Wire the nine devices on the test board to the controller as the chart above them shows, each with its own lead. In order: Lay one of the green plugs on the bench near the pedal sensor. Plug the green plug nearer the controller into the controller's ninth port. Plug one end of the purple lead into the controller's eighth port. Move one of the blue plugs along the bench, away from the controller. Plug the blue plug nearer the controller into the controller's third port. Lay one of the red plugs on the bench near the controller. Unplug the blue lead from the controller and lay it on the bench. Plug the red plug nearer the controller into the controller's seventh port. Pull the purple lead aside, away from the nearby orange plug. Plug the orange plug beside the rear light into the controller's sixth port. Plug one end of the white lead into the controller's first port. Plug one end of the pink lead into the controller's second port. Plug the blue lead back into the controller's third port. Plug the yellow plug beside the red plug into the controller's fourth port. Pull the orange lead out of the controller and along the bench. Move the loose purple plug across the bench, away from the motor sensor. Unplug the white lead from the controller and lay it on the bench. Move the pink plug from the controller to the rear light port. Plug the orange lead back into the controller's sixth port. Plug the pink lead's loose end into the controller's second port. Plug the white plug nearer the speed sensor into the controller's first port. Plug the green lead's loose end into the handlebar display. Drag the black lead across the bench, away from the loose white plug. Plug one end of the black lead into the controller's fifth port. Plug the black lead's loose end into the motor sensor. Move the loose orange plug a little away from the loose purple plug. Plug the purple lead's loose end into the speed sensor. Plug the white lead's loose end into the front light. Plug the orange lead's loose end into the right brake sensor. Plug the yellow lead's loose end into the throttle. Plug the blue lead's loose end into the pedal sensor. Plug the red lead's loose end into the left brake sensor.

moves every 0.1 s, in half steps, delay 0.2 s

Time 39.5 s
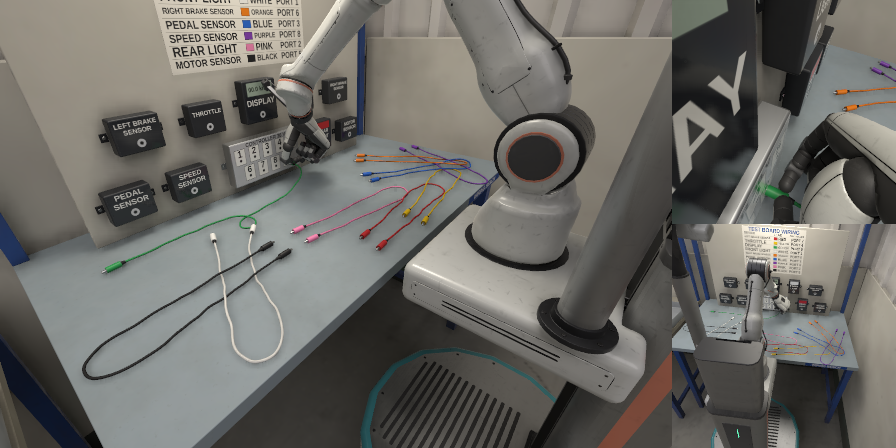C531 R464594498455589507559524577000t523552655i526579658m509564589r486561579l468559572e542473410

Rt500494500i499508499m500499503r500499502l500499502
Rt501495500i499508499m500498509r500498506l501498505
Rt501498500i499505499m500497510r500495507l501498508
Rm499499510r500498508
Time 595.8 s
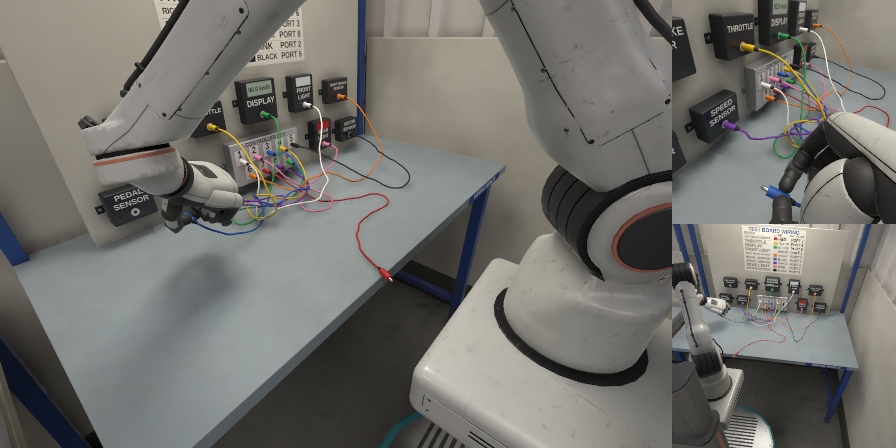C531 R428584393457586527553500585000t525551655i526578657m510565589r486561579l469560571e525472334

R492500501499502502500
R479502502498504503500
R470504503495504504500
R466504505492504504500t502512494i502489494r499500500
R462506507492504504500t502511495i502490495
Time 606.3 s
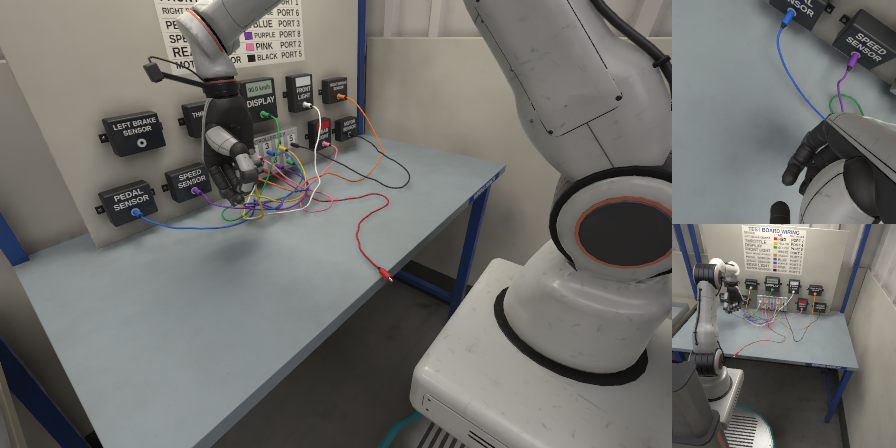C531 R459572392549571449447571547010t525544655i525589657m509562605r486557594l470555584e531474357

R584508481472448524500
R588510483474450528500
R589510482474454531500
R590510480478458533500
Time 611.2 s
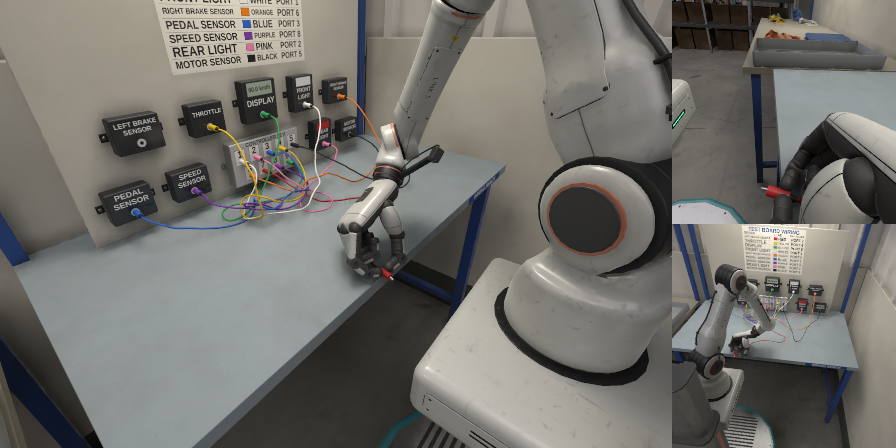C531 R523608377523586455412499453000t525552654i526578655m509562599r486557588l470556579e557470372

R500496500m500500496r500501496l500501497
R497480500504500501500i501492496m500500496r499501496l500501497
R494458501511498506500m500501496r499501497l500501497
R489430504520496510500
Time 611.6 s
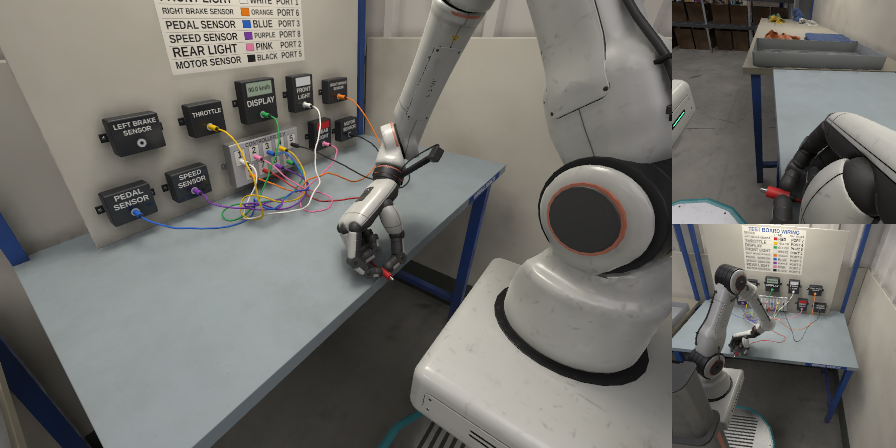C531 R522607377523586455412499453000t525552654i526579656m509562593r486558583l470558575e557470372

R484410505527496510500m500502498r500502498l500501499
R478398506528496509500t502511495i502490495
R474394508529500504500t502513494i502488494r500502499
R464394511524508491500t502515493i503487493
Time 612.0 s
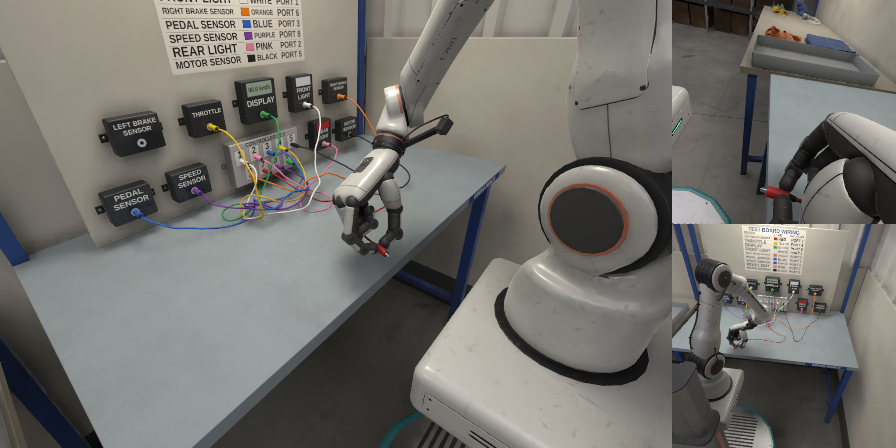C531 R519591379518594471413501450000t525552654i526578656m509563589r486560580l469559573e564461355

R456400509516518479500t502516492i503485492
R452422511509528472500t502518490i503483490
R454444511506536469500t503519490
R454458508503542470500t503520490i503482490
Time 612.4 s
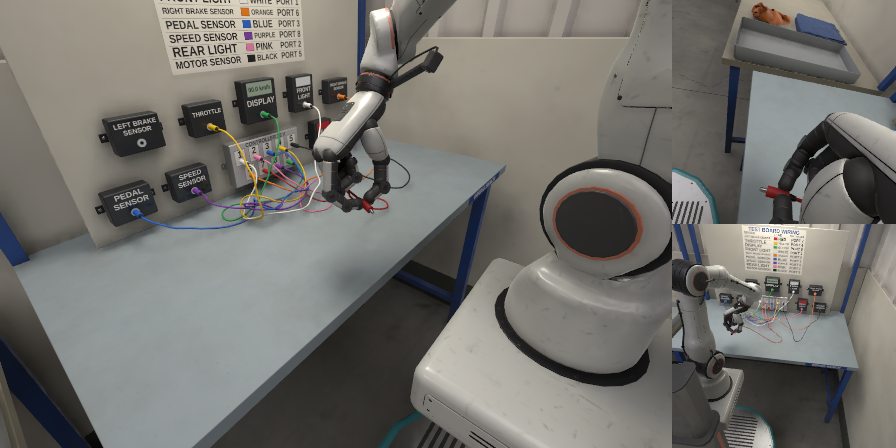C531 R510567382528595485409520463000t524552654i527578656m509564589r486561580l469559572e573455332

R455466506503546470500
R457472508504548471500
R455476506506550475500
R456480505510552477500
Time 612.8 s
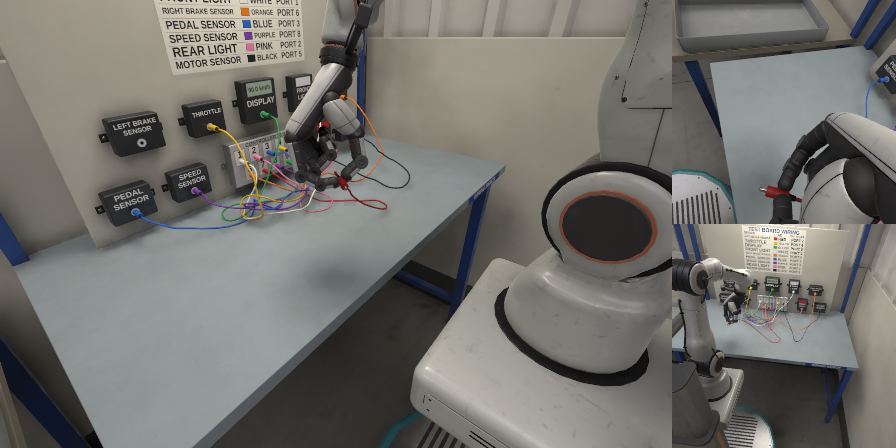C531 R502560383542588476409540491000t525553655i528578657m509564589r486561580l469559572e571456334

R458484506511554478500
R458486506512556481500
R456488505514556485500
R456490505517558488500
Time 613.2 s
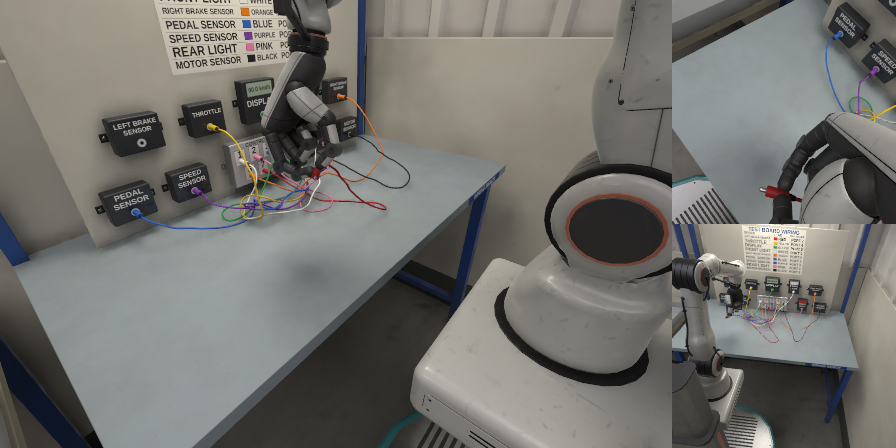C531 R492556383545581463422556529000t525553655i528578657m509564589r486561580l469559572e566456336

R458490503518558489500
R455490504520558493500
R455492504521558496500
R454492505521558498500
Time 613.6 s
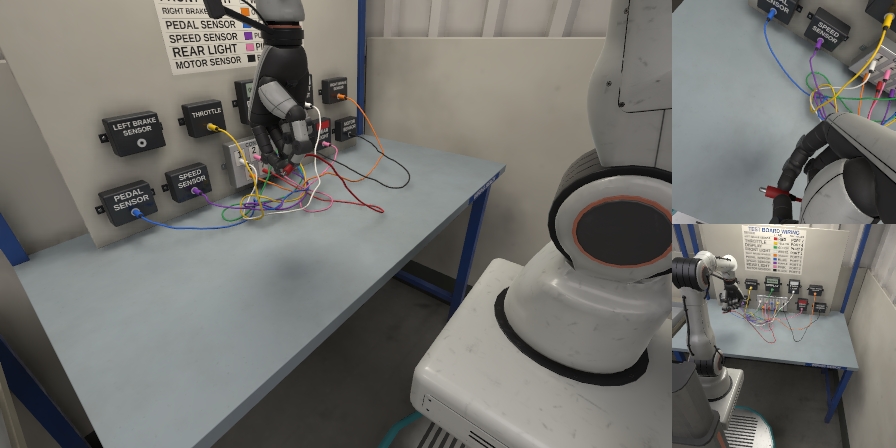C531 R482553384534582455449557565000t525553655i528578657m509564589r486561580l469559572e563457337

R452494504523556502500
R451494506524556505500
R451496506524556508500
R448498509523554512500
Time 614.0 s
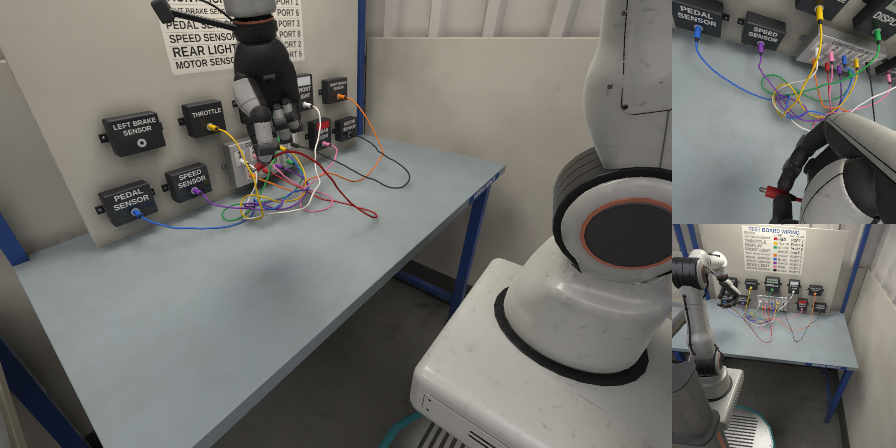C531 R470552385514589458484544588000t525553655i528578657m509564589r486561580l469559572e560457336

R446498509525554516500
R443498512526554519500t504520489i502481489
R438498516524552521500
R430502523525552524500
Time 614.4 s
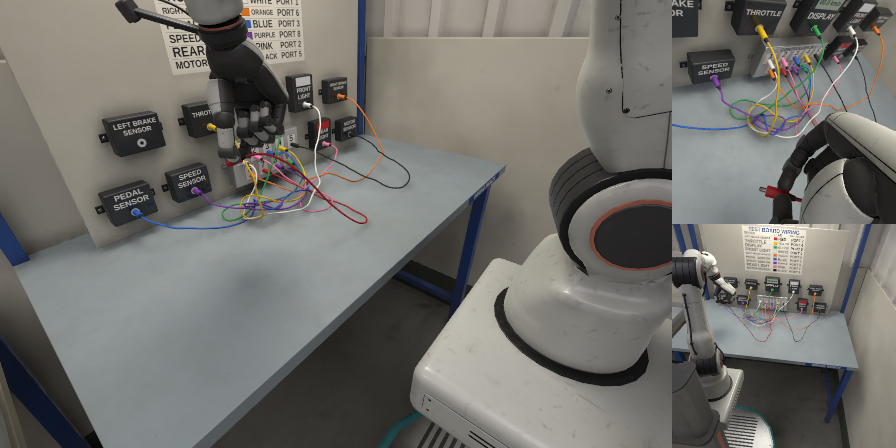C531 R456552388490596474520528594000t525553655i528578657m509564589r486561580l469559572e555458336

R421504528525550526500
R408506539521546528500
R400506550518538529500
R403508560513526522500
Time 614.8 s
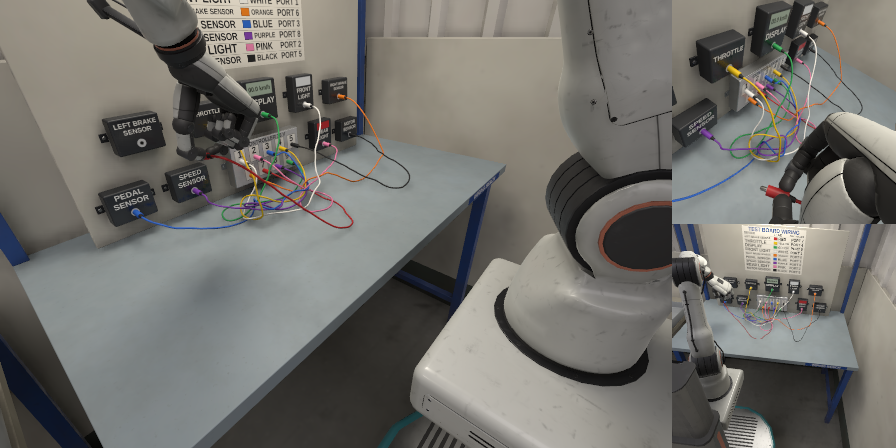C531 R438553395468595500552518584000t525553655i526578657m509564589r486561580l469559572e545462336

R406506562507516518500
R414506561505508516500
R430504553505504514500
R451500538503502512500
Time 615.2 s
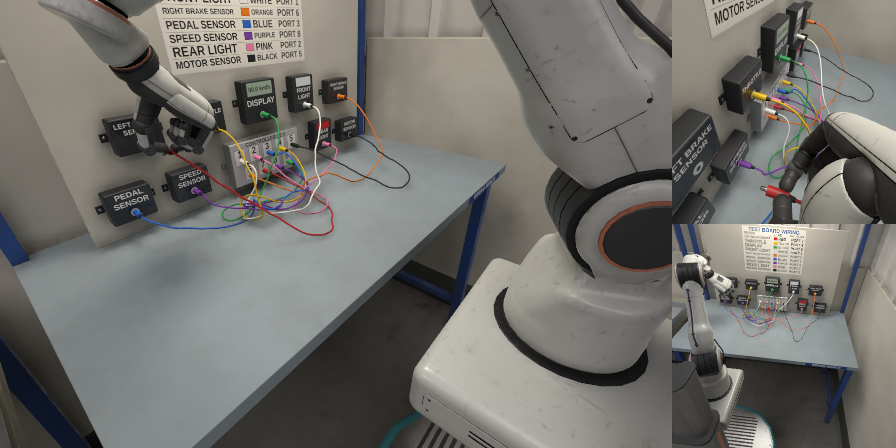C531 R413555410455588515564520574000t525553655i526578657m509564589r486561580l469559572e522476343

R468500526
R488498513
R499498504502500504500t503518490i503484490r499501499
Rt503516492i503485492l500500499
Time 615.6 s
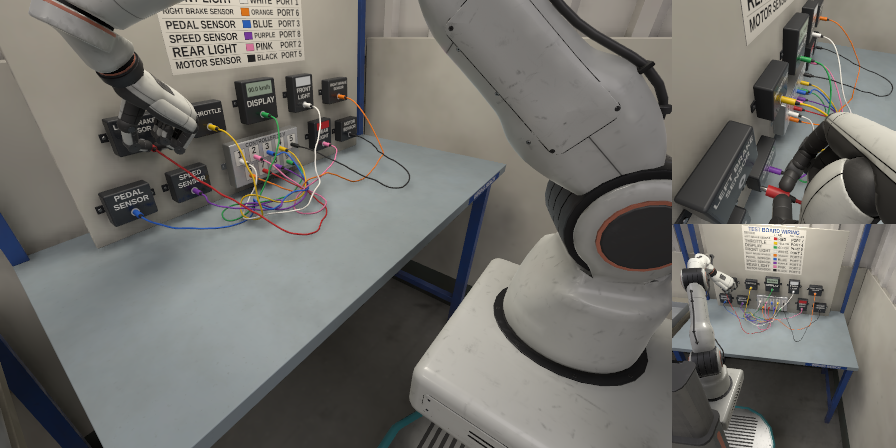C531 R405555416451586516564522574000t525553655i526578657m509564589r486561580l469559572e516482346

R504496501t502512494i499488494m500501498r500501498l500501499
Rt503510495i495491495m500501499r500501499
Ri499492495l501500500
R504498501i501492495m500499501
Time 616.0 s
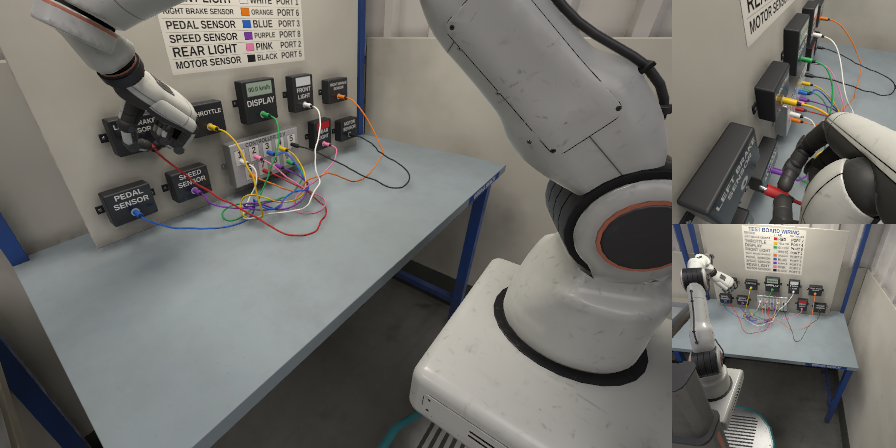C531 R405555417450585517563522574000t525552655i527578657m509565588r486562578l468560571e517481346

hold
hold
hold
hold
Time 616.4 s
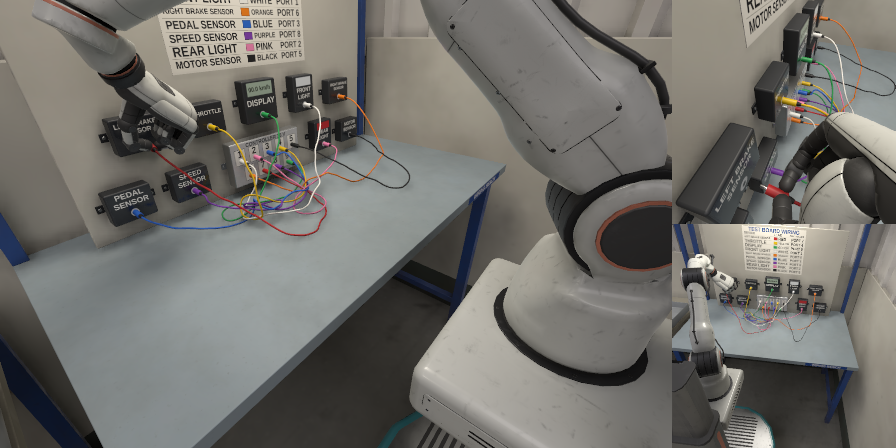C531 R405555417450585517563522574000t525552655i526578657m509564589r486562579l469560572e517481346

hold
R498496506496500495500
R494496508492498491500
R492498511488498489500i502491495
R491496508490498490500t503512494i502489494
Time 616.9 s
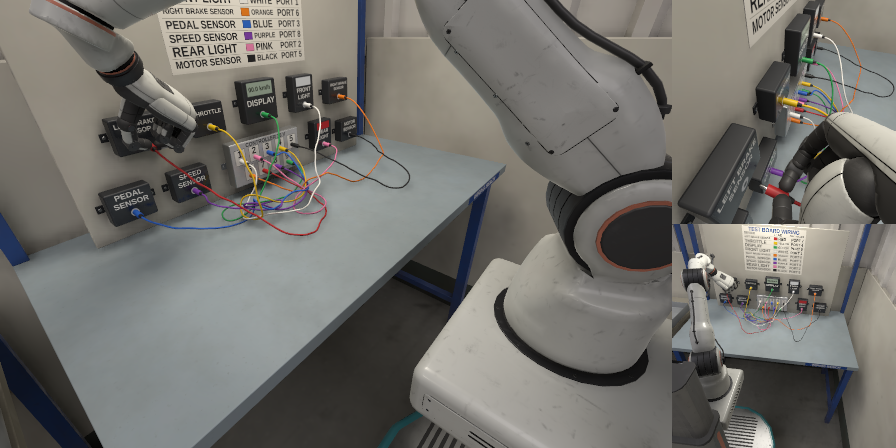C531 R404555417452587515564522574000t525552655i526578657m509564589r486562579l469560572e516482347

R490494510491498488500t503514493i502487493
R491496508491498488500t503516491i503485491
R494500508t504518490i504483490
R495500506t504520489i504482488
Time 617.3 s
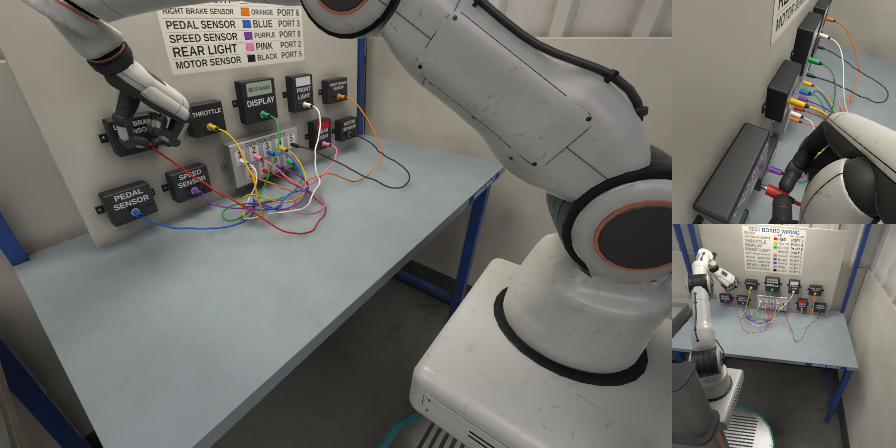C531 R402555419460591508565522573000t525552655i526578657m509564589r486562579l469560572e509492351

R496496505t504518490i504483490
R496496505t503514493i503487493m500501499
R499498504t502509495i502491495r500500499l500500499
R501498506t503510495l501500500
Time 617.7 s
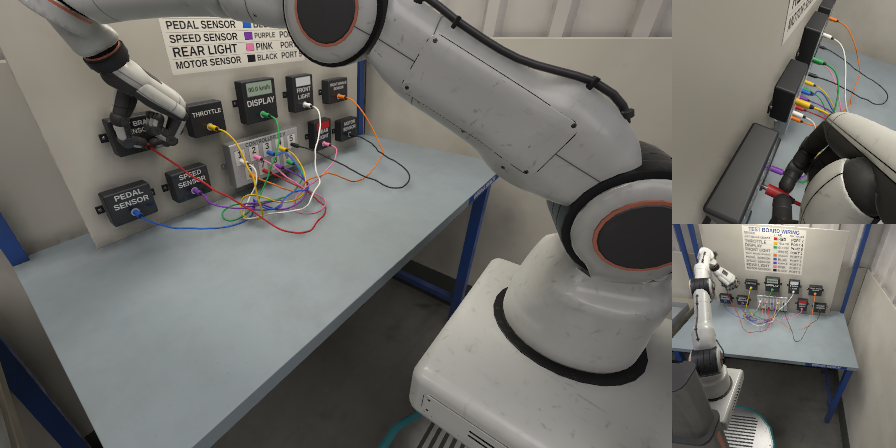C531 R401555420462592506565522573000t525552655i526578657m509564589r486562579l469560572e505498353

Rt503512494i502489493r499500500
Rt503514493i502487492m500499501
Rt504516492i503485491r500500501
Rt504518491i504483490l500499501
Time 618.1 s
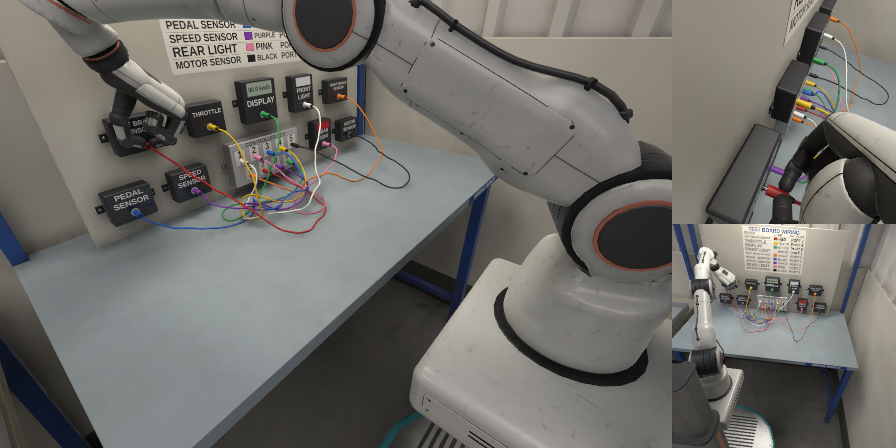C531 R401555420461592506565522573000t525552655i526578657m509565588r485562578l469560571e504499353

Rt504520490i503481489
hold
Rl501500500
Ri503481487
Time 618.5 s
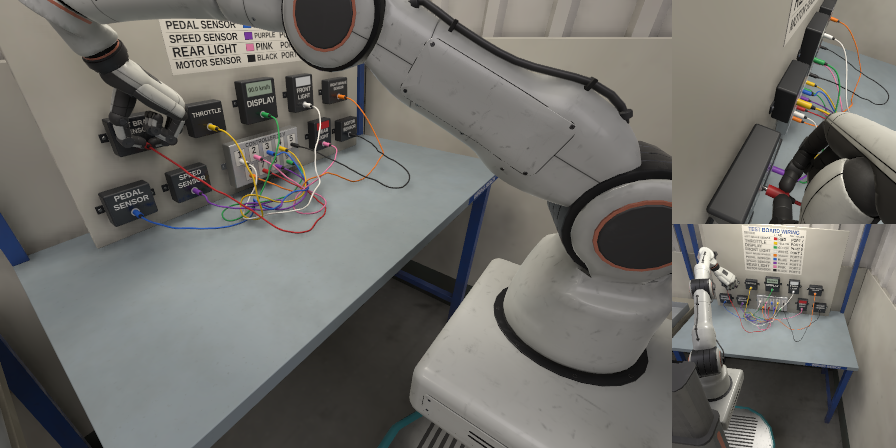C531 R400555420461592506565522573000t525553655i527578657m509564589r486561579l468559572e504499353

hold
R502498501
hold
hold
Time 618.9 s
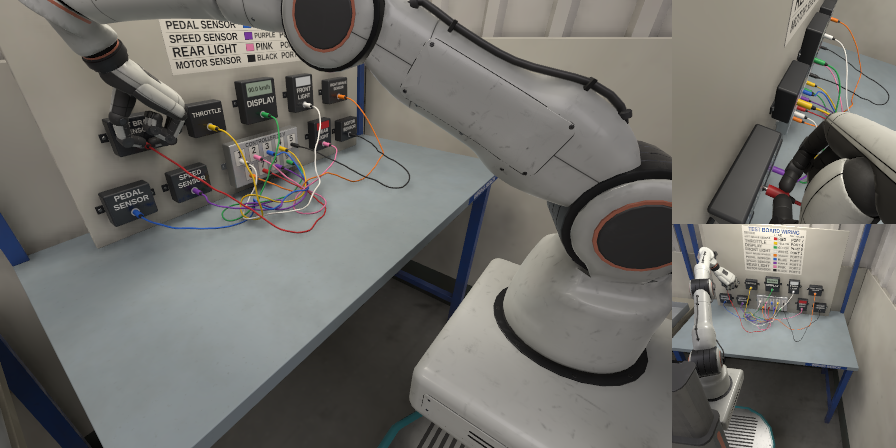C531 R400555420461592506564522573000t525553655i526578657m509564589r486561579l469559572e504499353

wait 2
R503498502
hold
R502496504
hold
R501496506
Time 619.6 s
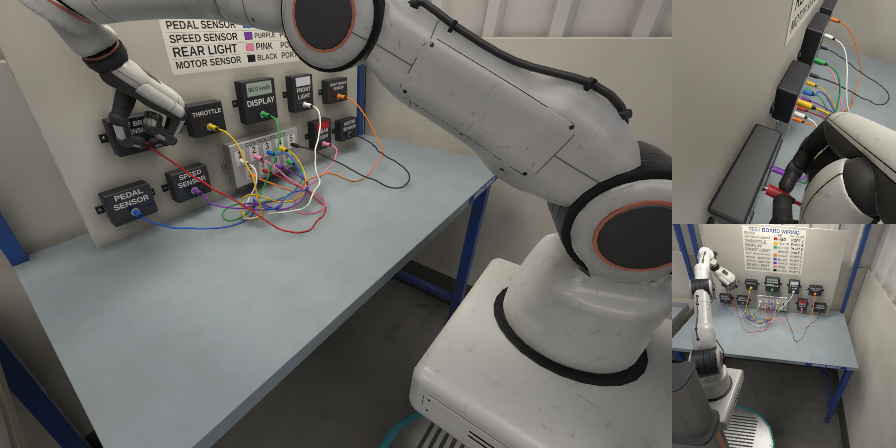C531 R400555420461592506564522573000t525553655i526578657m509564589r486561579l469559572e504499353

R500496507499502502500
R497496508
R496496509500502500500
R494498511
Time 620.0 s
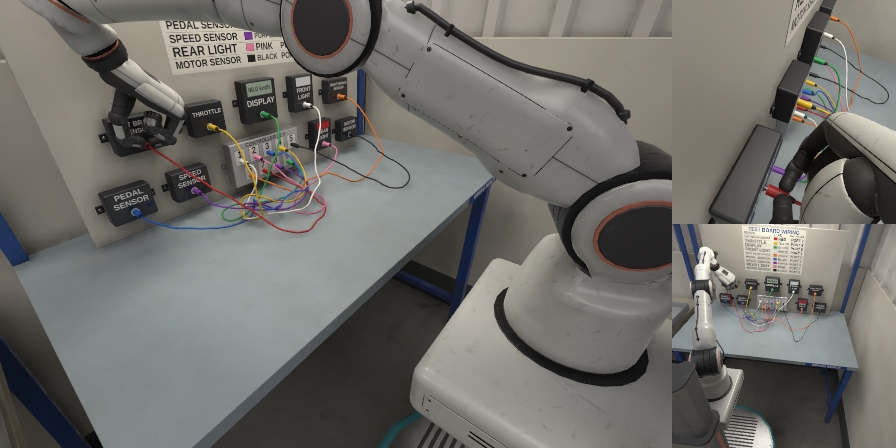C531 R400555420461592506565523572000t524553655i526578657m509564589r486561579l469559572e503501353

R494498511
R496498509500502500500
R494496508
R493498510t503519490i504481488e473568510
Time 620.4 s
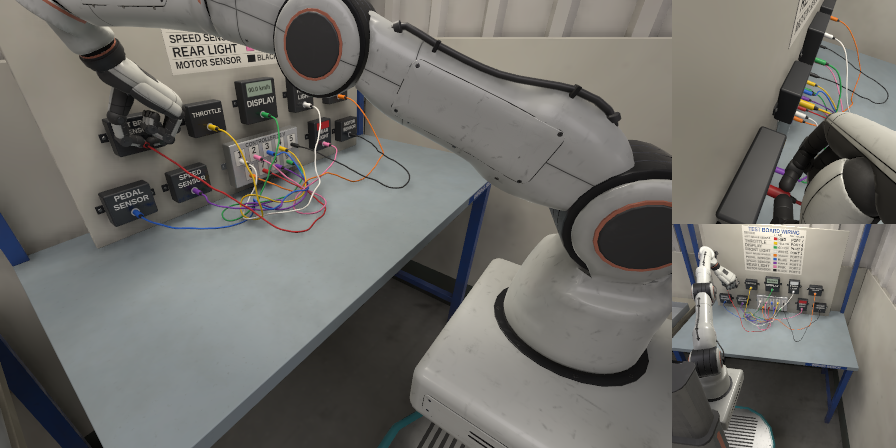C531 R399555421462592506566523572000t524553655i526579657m509564589r486561579l469559572e501506354

Re477566510
hold
Re500492500
R504498505e514454495
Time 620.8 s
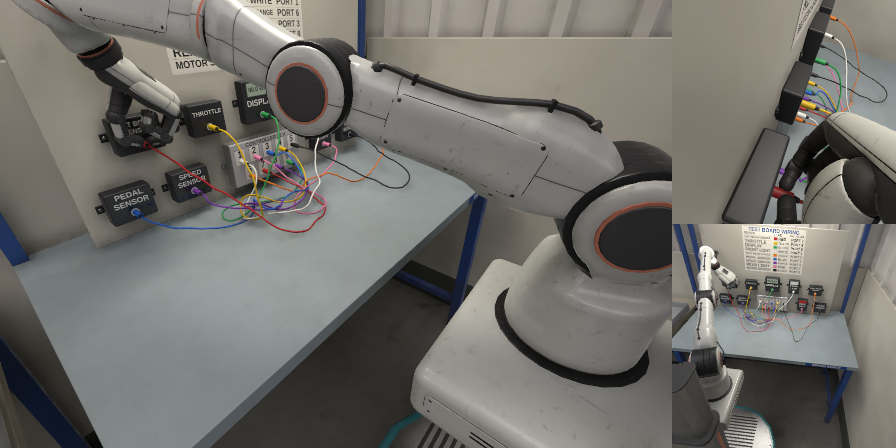C531 R398555422461592507567523571000t520555654i526580658m509564589r486561579l469559572e497519356

R508498503
hold
R506498502500498500500
hold
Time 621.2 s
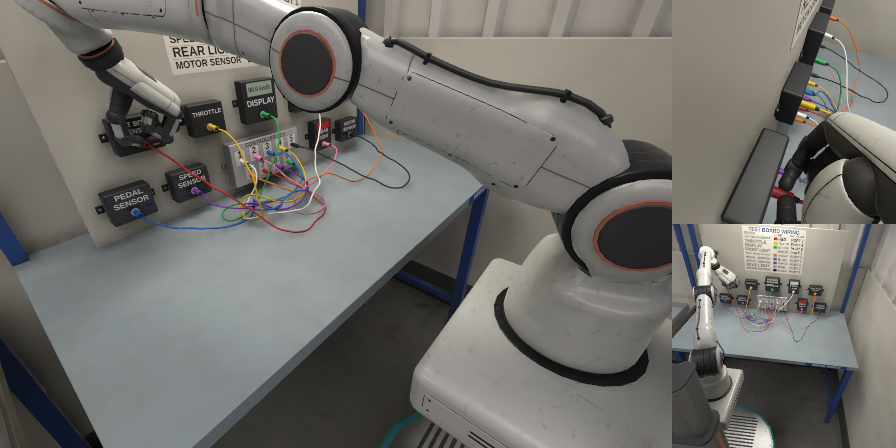C531 R398555422461592507566523571000t520554654i527579658m509564589r486561579l469559572e499510355

hold
Rt506516491i503481489
R504498501500498500500t505513493i502484491
R507498500t505511494i502486492
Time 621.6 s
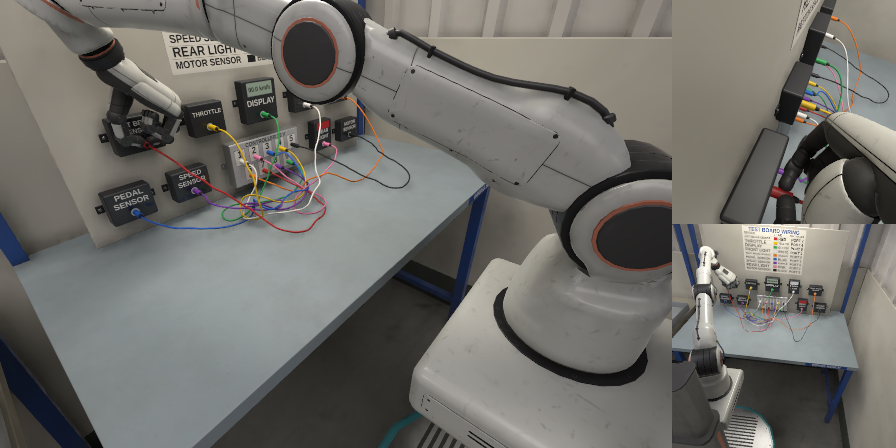C531 R398555422461592506566523572000t521554654i527579658m509564589r486561579l469559572e500508355

Rt504510495i502488493
R506498499t504510495i502490494
Rt503509496i502491495
Ri502492495
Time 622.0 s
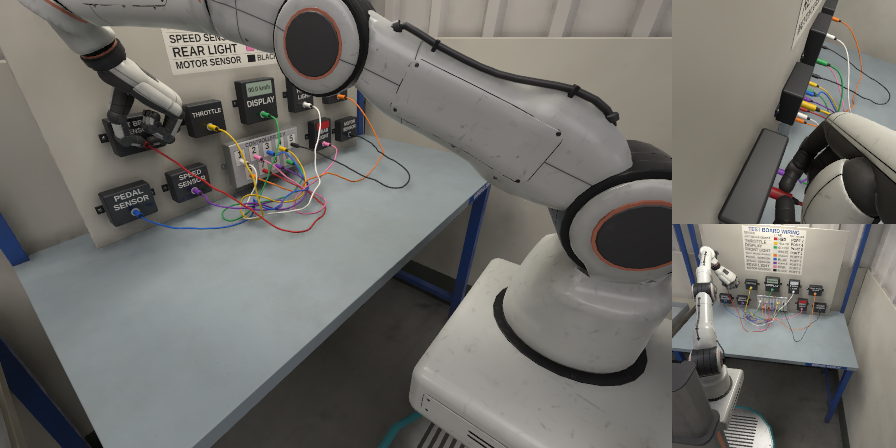C531 R399555422461592506565523572000t522552654i526578657m509564589r486561579l469559572e501506355

Rt503508496
Rt502506497i501494496
Rt500502499i500498499
Rt500499500i500501500
Rt500499500
Rt500498500i500502500
Rt500498500i499503500
Rt500494500i498508500m500499503r500499502l500499502
Rt502494500m500499508r500500505
Rt502497500m500497510r500499506l501497507
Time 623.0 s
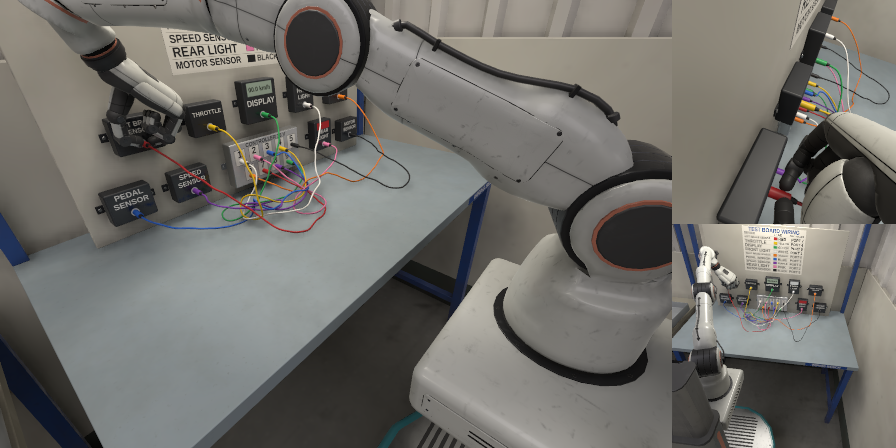C531 R399555422461592506565523572002t522549654i526582657m509564589r486561580l469559572e501505354

Rm500499510r500499504l501499504
R506494499t501501500m500500503r500496506l501498507
R514478495i500500499m500500503r500497505l501499506
R523458490m500500503r500498505l501499505
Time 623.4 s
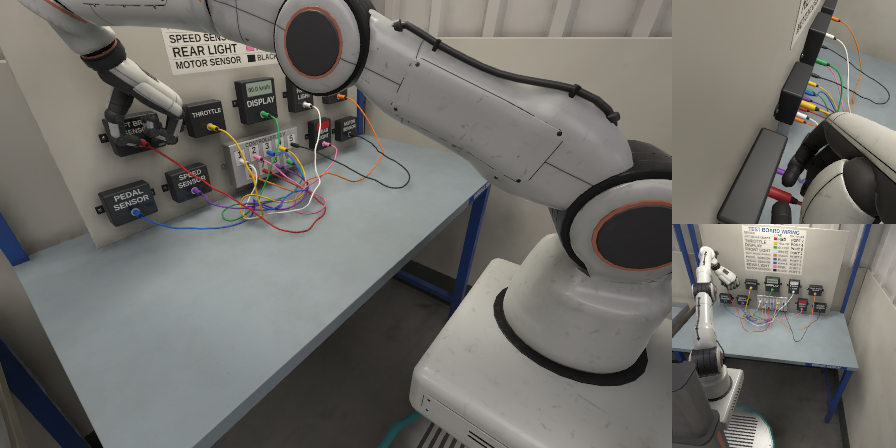C531 R399555422461592506565523572008t524545654i525588657m509561601r486560586l469557578e501505354

R533428470r500500503
R537410450t500497500i500503500m499501503r500500503
R532408431501500498500t500491500i499508500
R523416420t499488501i498511500
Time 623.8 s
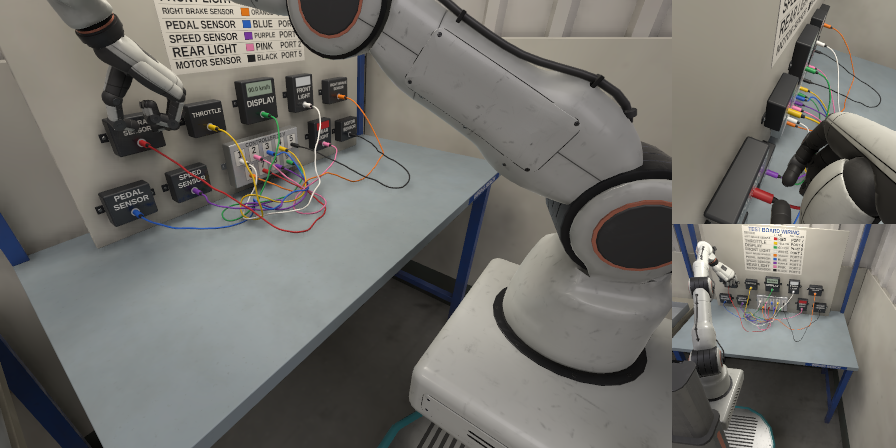C531 R404541415460592506565523572009t524545654i525589656m509561604r486557593l470555584e508492350

R516420412t499491500i499508500
R513422412
R512428417
R510440427
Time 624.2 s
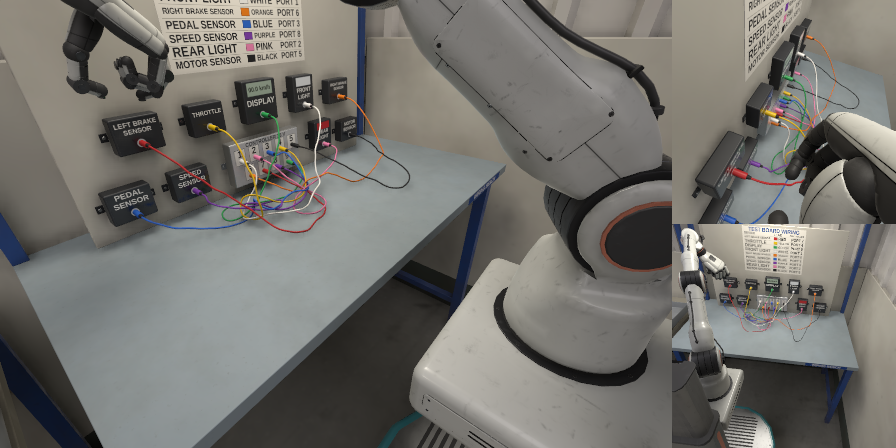C531 R407525399461592507565522573025t523534655i524599657m508562605r486557594l470555584e512486344

R508454443
R508472463
R504486481
R504494495
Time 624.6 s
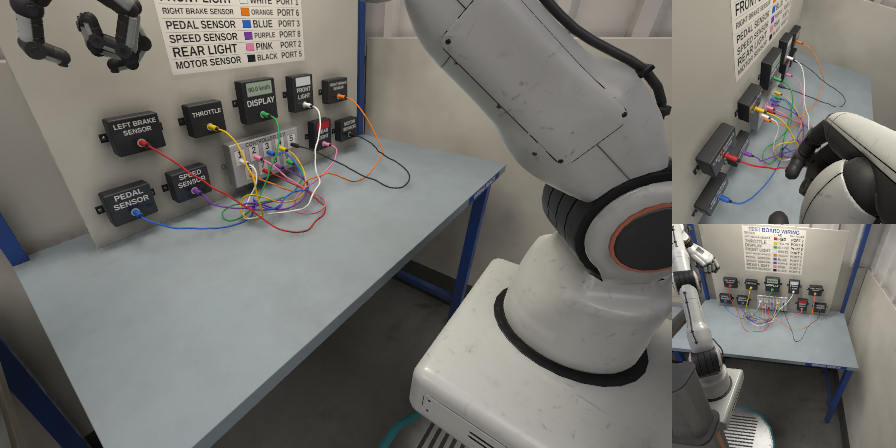C531 R409513385461592507565522572026t523533654i524600657m508562605r486557594l470555584e511484338

hold
hold
hold
hold
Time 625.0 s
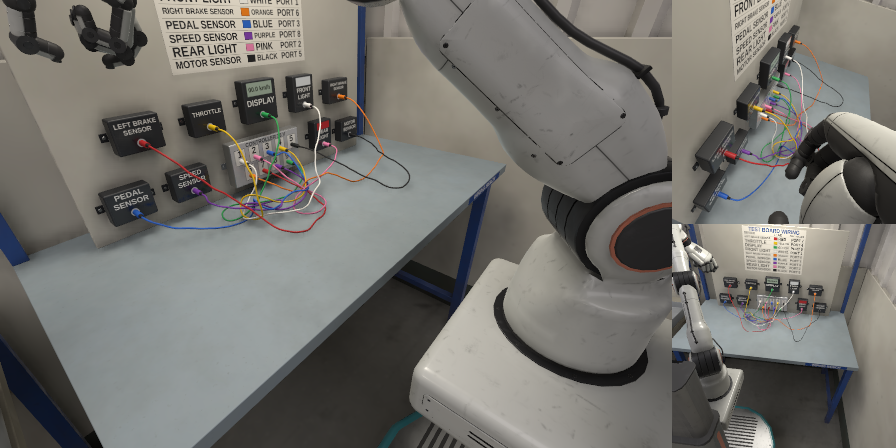C531 R409512383462592506565522572026t523533654i524600657m508562605r486557594l470555584e511485337

hold
hold
hold
hold
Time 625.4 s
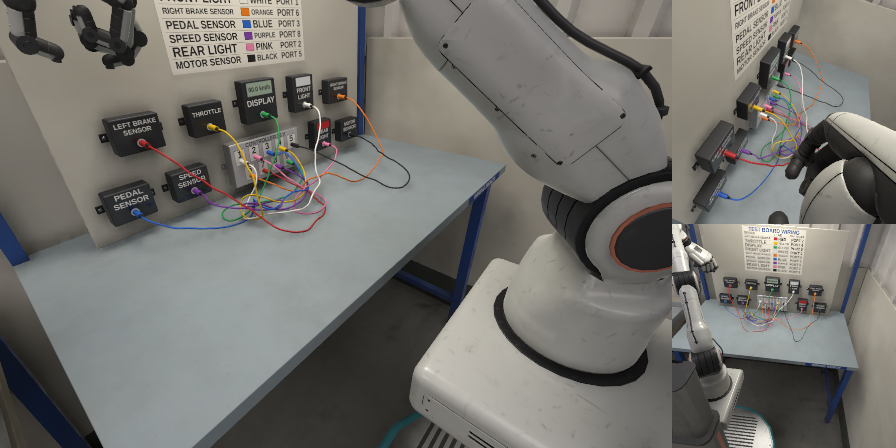C531 R409512383462592506565522572026t523533654i524600657m508562605r486557594l470555584e511485337

hold
hold
hold
hold
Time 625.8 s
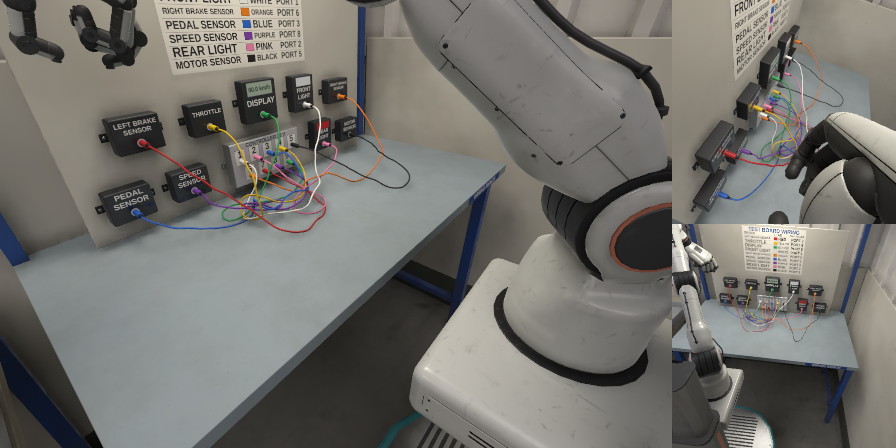C531 R409512383462592506565522572026t523533654i524600657m508562605r486557594l470555584e511485337

done
